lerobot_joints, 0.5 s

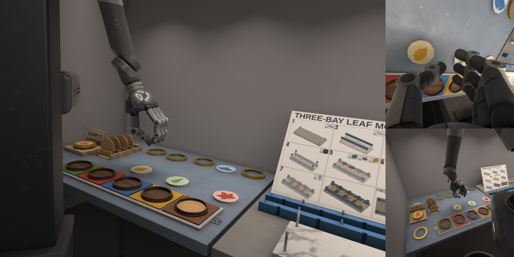R joints 22 38 -12 122 -49 32 122, 364 -330 132, -24 -35 -91, -50 -75 42, 14, tips 0 -19 175, 30 18 178, 0 18 178, -30 17 178. Torso joints 920. Base. Camera -583 -176 358, 94 -30 -19, -29 -95 7
{"j1.pos": 21.9, "j2.pos": 38.2, "j3.pos": -11.6, "j4.pos": 122.4, "j5.pos": -49.2, "j6.pos": 32.3, "j7.pos": 122.2, "grip.pos": 9, "thumb_x.pos": 0.0, "thumb_y.pos": -19.5, "thumb_z.pos": 175.4, "index_x.pos": 30.3, "index_y.pos": 17.9, "index_z.pos": 178.1, "middle_x.pos": 0.0, "middle_y.pos": 17.7, "middle_z.pos": 178.2, "ring_x.pos": -30.3, "ring_y.pos": 16.9, "ring_z.pos": 177.6, "t1.pos": 919.8, "forward.pos": 0.0, "left.pos": 0.0, "turn_left.pos": 0.0}

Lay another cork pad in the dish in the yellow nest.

{"j1.pos": 35.9, "j2.pos": 39.7, "j3.pos": 9.0, "j4.pos": 112.6, "j5.pos": -47.8, "j6.pos": 30.9, "j7.pos": 86.2, "grip.pos": 9, "thumb_x.pos": 0.0, "thumb_y.pos": -19.6, "thumb_z.pos": 175.4, "index_x.pos": 30.3, "index_y.pos": 18.0, "index_z.pos": 178.0, "middle_x.pos": 0.0, "middle_y.pos": 17.8, "middle_z.pos": 178.1, "ring_x.pos": -30.3, "ring_y.pos": 17.0, "ring_z.pos": 177.6, "t1.pos": 919.7, "forward.pos": 0.1, "left.pos": 0.0, "turn_left.pos": 0.0}
